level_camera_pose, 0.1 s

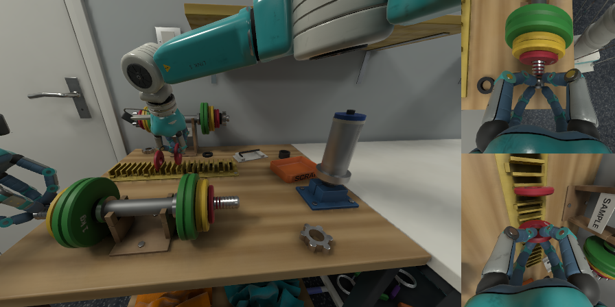R -156 164 413, -4 90 43, 65 -30 69, 10, tips 0 -11 121, 12 0 122, 0 12 122, -12 0 122. L -315 183 197, 58 81 4, 63 -42 -65, 20, tips 0 17 118, 12 0 116, 0 -16 118, -18 0 119. Base. Head -14 24. Camera 252, 0 40 91, 100 0 0
R461541353496590543565470569010t500500500i500500500m500500500r500500500 L421546299558581504563458435020t500500500i500500500m500500500r500500500 B500500500 E500500

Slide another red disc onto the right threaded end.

R462534347496590543565470569000t500518487i473500479m500473480r527500479 L423538303555583506564462434040t500512505i517500506m500486505r488500504
